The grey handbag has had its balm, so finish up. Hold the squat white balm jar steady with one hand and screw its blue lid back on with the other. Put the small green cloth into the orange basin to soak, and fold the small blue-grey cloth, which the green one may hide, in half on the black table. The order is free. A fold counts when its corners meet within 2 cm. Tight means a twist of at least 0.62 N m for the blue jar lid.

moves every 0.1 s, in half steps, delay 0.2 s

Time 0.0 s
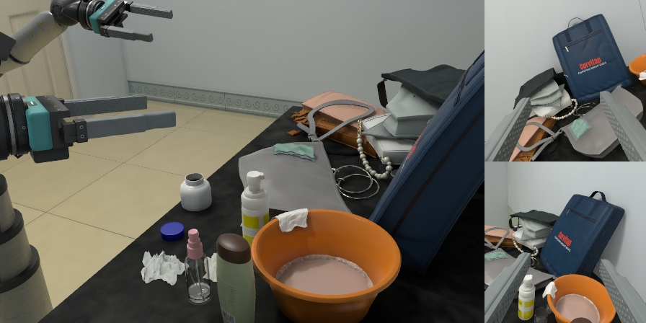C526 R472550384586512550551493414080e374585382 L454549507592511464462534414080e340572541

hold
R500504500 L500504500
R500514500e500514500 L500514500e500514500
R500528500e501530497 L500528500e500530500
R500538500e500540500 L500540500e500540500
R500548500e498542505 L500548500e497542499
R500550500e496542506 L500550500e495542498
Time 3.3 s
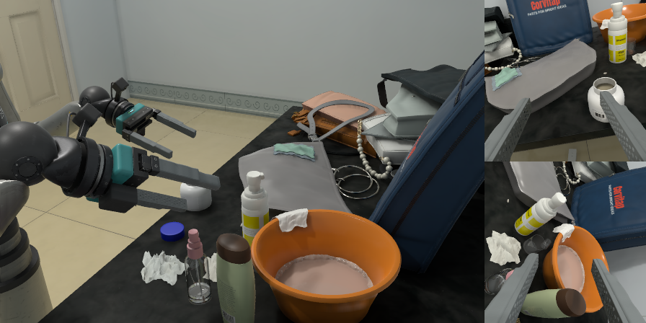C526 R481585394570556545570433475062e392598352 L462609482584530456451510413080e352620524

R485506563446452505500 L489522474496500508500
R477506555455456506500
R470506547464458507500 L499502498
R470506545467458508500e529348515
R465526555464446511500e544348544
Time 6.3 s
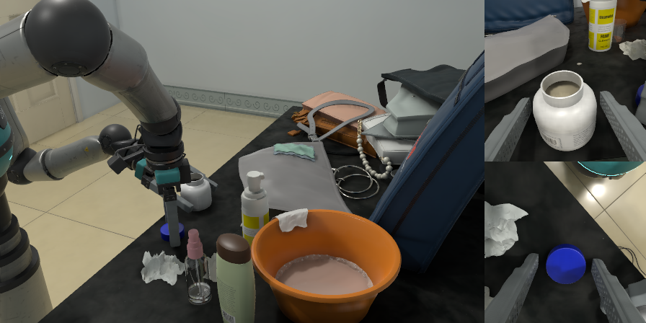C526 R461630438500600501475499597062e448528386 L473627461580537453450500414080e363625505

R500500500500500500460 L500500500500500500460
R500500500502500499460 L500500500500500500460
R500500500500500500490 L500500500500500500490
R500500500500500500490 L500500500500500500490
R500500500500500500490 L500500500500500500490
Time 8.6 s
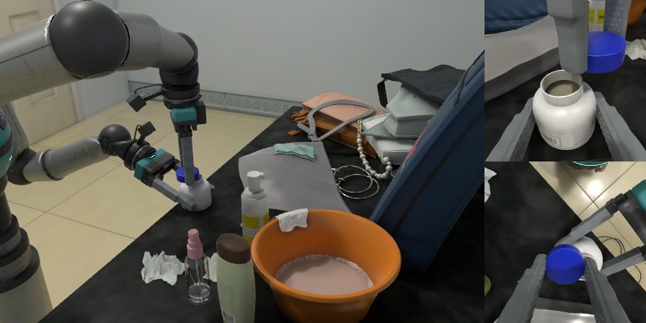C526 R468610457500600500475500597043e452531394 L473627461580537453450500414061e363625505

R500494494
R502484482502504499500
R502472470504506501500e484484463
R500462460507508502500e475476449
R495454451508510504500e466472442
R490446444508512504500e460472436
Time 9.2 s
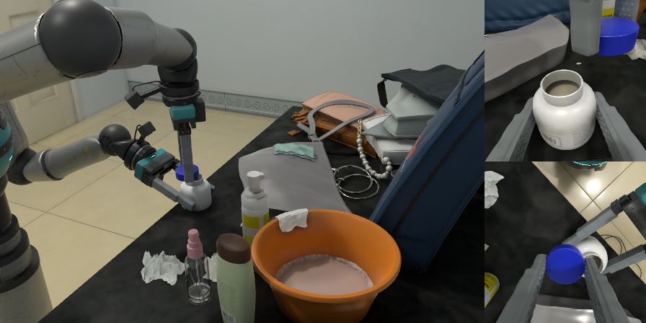C526 R468607453500600502478498597043e450529389 L473627461580537453450500414061e363625505

R483444442510514503500e452476432
R474446446510514503500e445478431
R465450449510512503500e444488433
R460452453510510503500e443494436
R454458461511508502500e443502442
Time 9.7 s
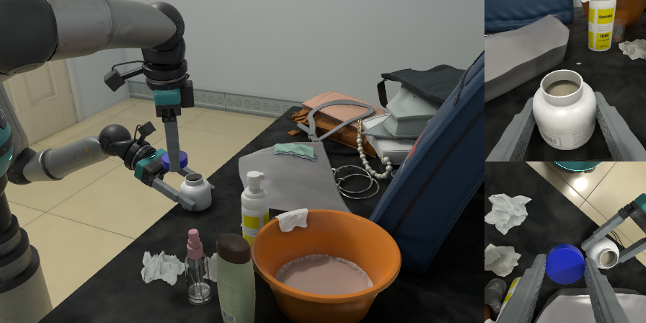C526 R465592438499599511489489599043e437522370 L473627461580537453450500414061e363625505

R449464470511506502500e445508448
R449472476510504503500e452512456
R450476484510502503500e459516462
R450482491510500503500e463518469
R453486494507498502500e470518475
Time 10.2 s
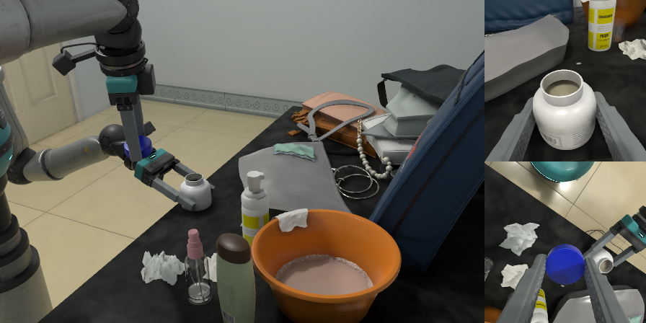C526 R452582428498598522497478598043e422524354 L473627461580537453450500414061e363625505

R459488498507496502500e479518482
R467492501505496502500e487514488
R477494500503496501500e490508491
R487496500503498501500e492504495
hold
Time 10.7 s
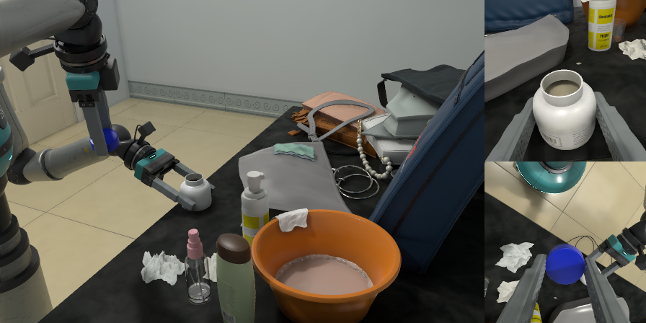C526 R440578426497596529496471596043e414529348 L473627461580537453450500414061e363625505

R500500500
R500500500
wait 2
R506504500506498498500
R514508497512498493500
R523512494520496491500 L500500500
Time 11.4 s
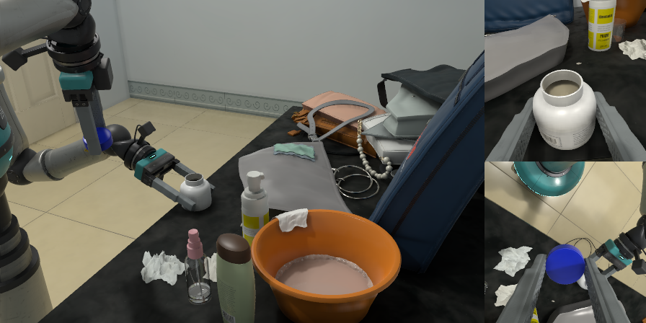C526 R438577426496595530495470595043e413529347 L473627461580537453450500414061e363625505

R531516493525494487500
R536518493527494486500
R534518494529494485500
R536518493529494485500
R535518491529494485500
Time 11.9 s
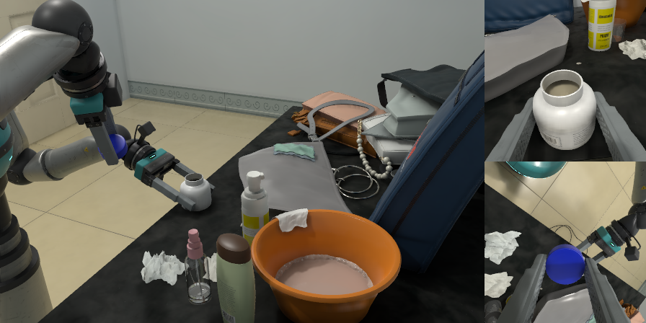C526 R445581425503588548487453587043e411553342 L473627461580537453450500414061e363625505

R535518491529494485500
R533516492527494486500
R527512492522496490500
R519508495516498492500
R510504498
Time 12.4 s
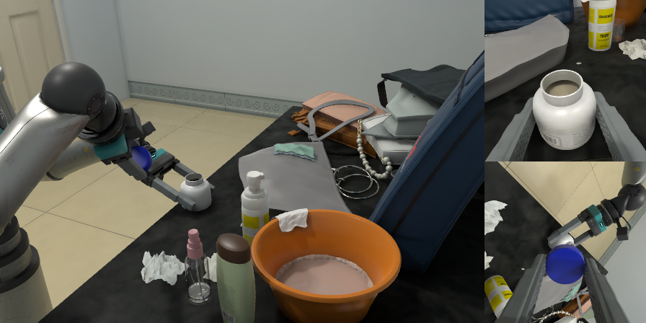C526 R454586423509570571474433570043e405583346 L473627461580537453450500414061e363625505

R502502499
R500500500500500500500
hold
R501500502
R506508517496500501500
R512514532490500502500
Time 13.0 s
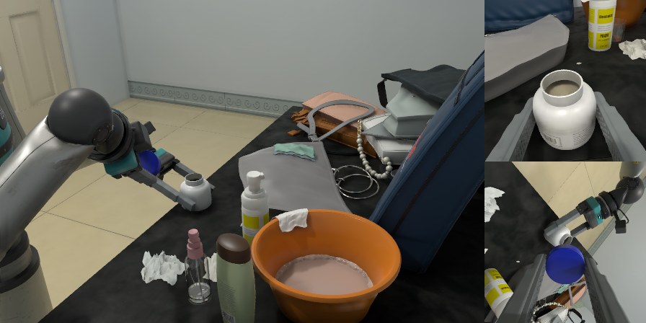C526 R457587422511565576471429564043e403588348 L473627461580537453450500414061e363625505

R513516536487500500500e532446488
R510514535488500502500e528434483
R510514533490500502500e529430487
R511514530492500501500e530442495
R511512530492500501500e538472510
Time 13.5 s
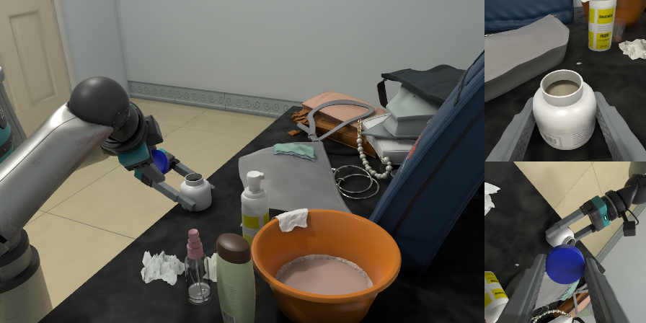C526 R460590429509571570472435570043e409577345 L473627461580537453450500414061e363625505

R512514534488500502500e551516530
R516520543485498501500e568554558
R518522551484498502500e573558572
R519522553479500501500e573542578
R519528559471500502500
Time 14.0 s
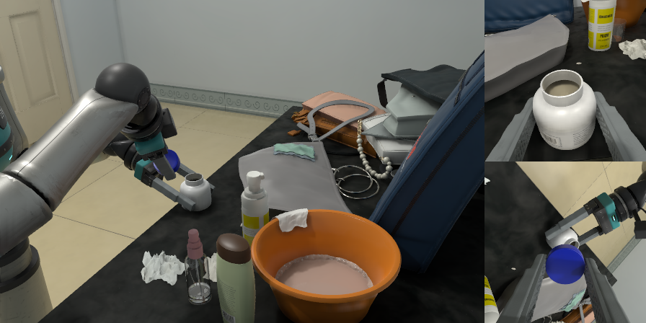C526 R463595438508578562472442577043e422575351 L473627461580537453450500414061e363625505

R518530562465500504500
R514526550463500503500
R509522535463500503500e555478582
R505522530463500503500e549458571
R504522528463498503500e542454570
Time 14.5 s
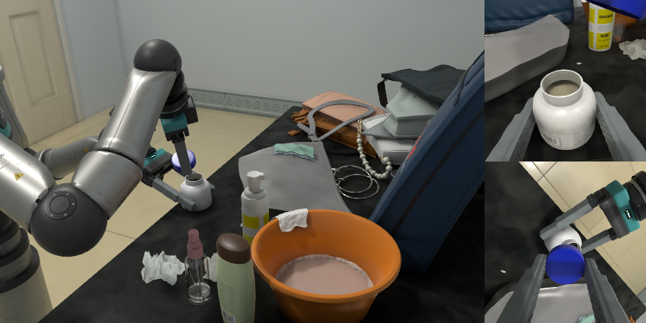C526 R468602453505592538474464590043e443581377 L473627461580537453450500414061e363625505

R505520526463498505500e535458572
R505520526468500505500e527460569
R505524526479500501500e517472551
R503524520489500500500e507486531
R500516511e503494514
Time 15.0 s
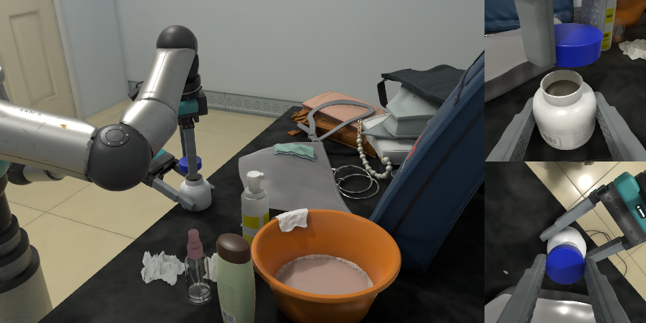C526 R470608461500600505475496597043e454570397 L473627461580537453450500414061e363625505

R499504504
hold
hold
R500502500
R501504497
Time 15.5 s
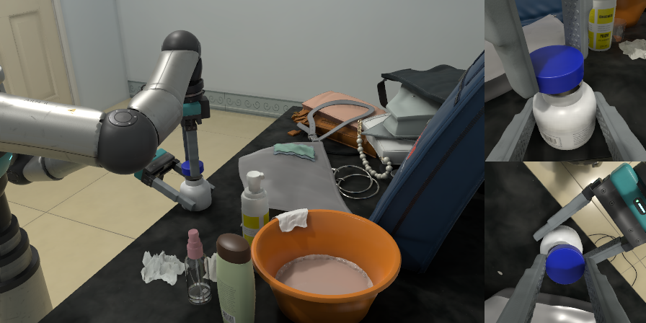C526 R470611464501600500475500597043e455568401 L473627461580537453450500414061e363625505

R502508495e500490489
R502510495e501488491
R502508495e501490491
R501510496e500498494
R499510498
